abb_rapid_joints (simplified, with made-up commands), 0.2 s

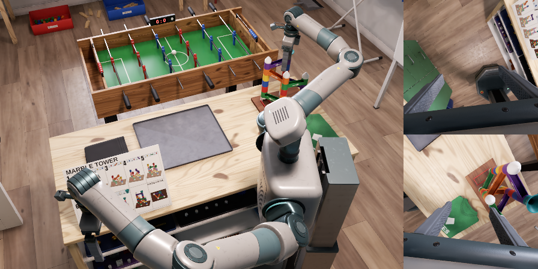R joints 74 147 -69 96 -76 100 -27, -54 -766 385, 0 -2 -100, -34 -94 2, 88. L joints 131 36 -113 81 121 -98 40, 628 273 501, 0 0 -100, 0 -100 0, 128. Torso joints 736. Base. Camera 295 916 1610, 3 -70 -72, -100 -3 -2
T_ROB_R: MoveAbsJ [74.5,146.8,-69.2,96.1,-76.2,99.8,-27.0], v10, fine, tool0;
T_ROB_R: g_MoveTo 88.1;
T_ROB_L: MoveAbsJ [130.6,35.7,-113.4,80.6,121.2,-97.6,40.3], v10, fine, tool0;
T_ROB_L: g_MoveTo 128.0;
Set_torso [736.1];
Set_base [0.0,0.0,0.0];

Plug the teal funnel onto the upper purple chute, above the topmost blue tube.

T_ROB_R: MoveAbsJ [76.5,146.8,-68.1,97.1,-76.6,102.3,-25.9], v40, fine, tool0;
T_ROB_L: MoveAbsJ [130.6,35.7,-113.4,80.6,121.2,-97.6,40.2], v10, fine, tool0;
Set_base [-0.1,0.0,0.0];
